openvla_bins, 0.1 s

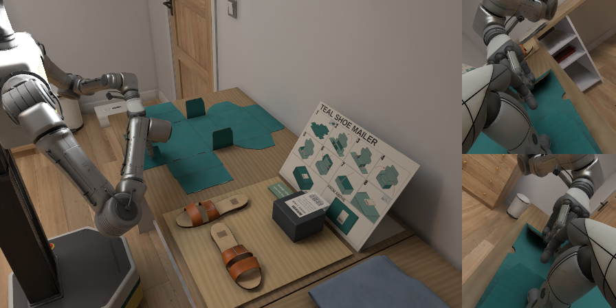R -328 -20 1462, -13 65 75, -43 -72 55, 25, tips 15 23 122, 17 82 124, 6 47 80, -11 43 72. L -384 -82 1551, 12 93 35, -43 -27 86, 25, tips 15 -24 122, 16 -82 124, 6 -47 81, -11 -43 72. Base. Camera 857, 0 -82 -57

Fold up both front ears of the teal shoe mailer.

127 130 130 130 127 129 70 128 128 128 128 128 128 128 128 128 128 128 128 128 131 130 127 129 127 72 128 129 128 128 128 128 128 128 128 128 128 128 128 128 128
